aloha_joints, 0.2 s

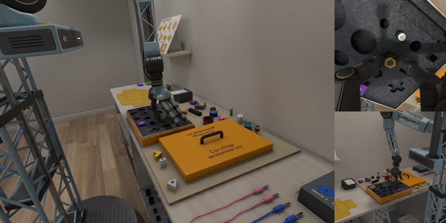R joints -38 67 -18 124 127 18 -47, 489 148 833, 4 -3 -100, 64 -77 4, 21, tips 0 -23 176, 30 118 163, 0 21 179, -30 118 163. Torso joints 758. Base. Camera 353 -745 1242, 17 91 -39, 97 -22 -9
[-0.666, 1.175, -0.309, 2.156, 2.221, 0.308, -0.815, 0.14, 0.000, -0.023, 0.176, 0.030, 0.118, 0.163, 0.000, 0.021, 0.179, -0.030, 0.118, 0.163, 0.758, 0.000, 0.000, 0.000]

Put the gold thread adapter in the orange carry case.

[-0.669, 1.177, -0.310, 2.154, 2.223, 0.310, -0.815, 0.16, 0.000, -0.025, 0.176, 0.030, 0.119, 0.163, 0.000, 0.024, 0.179, -0.030, 0.118, 0.163, 0.758, 0.000, 0.000, 0.000]
